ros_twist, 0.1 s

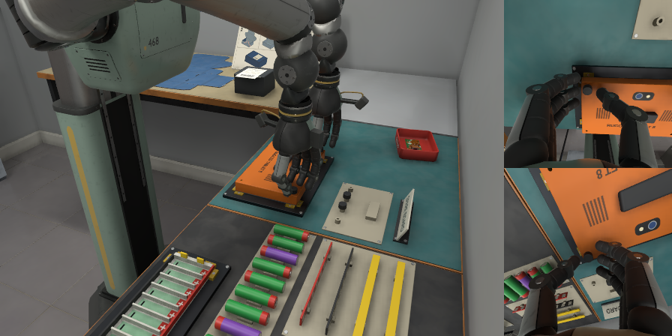R 475 -103 56, 2 3 -100, 28 96 4, 26, tips 0 -22 145, 23 20 147, 0 22 147, -23 19 146. L 475 95 56, 0 3 -100, -6 -100 -3, 25, tips 0 22 145, 23 -20 146, 0 -20 147, -23 -20 146. Base. Camera 669 -722 467, -36 79 -50, 91 41 -1

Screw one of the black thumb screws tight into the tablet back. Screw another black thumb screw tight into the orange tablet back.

right_twist: {linear: {x: -0.006, y: -0.002, z: -0.010}, angular: {x: 0.01, y: 0.03, z: 1.01}}
right_gripper: {position: 0.017}
right_thumb: {thumb_x: 0.000, thumb_y: 0.000, thumb_z: 0.000}
right_index: {index_x: 0.000, index_y: 0.000, index_z: 0.000}
right_middle: {middle_x: 0.000, middle_y: -0.016, middle_z: 0.000}
right_ring: {ring_x: 0.000, ring_y: 0.000, ring_z: 0.000}
left_twist: {linear: {x: 0.001, y: 0.007, z: -0.006}, angular: {x: 0.02, y: 0.02, z: 1.00}}
left_gripper: {position: 0.016}
left_thumb: {thumb_x: 0.000, thumb_y: 0.000, thumb_z: 0.000}
left_index: {index_x: 0.000, index_y: 0.000, index_z: 0.000}
left_middle: {middle_x: 0.000, middle_y: 0.000, middle_z: 0.000}
left_ring: {ring_x: 0.000, ring_y: 0.000, ring_z: 0.000}
cmd_vel: {linear: {x: 0.000, y: 0.000}, angular: {z: 0.00}}
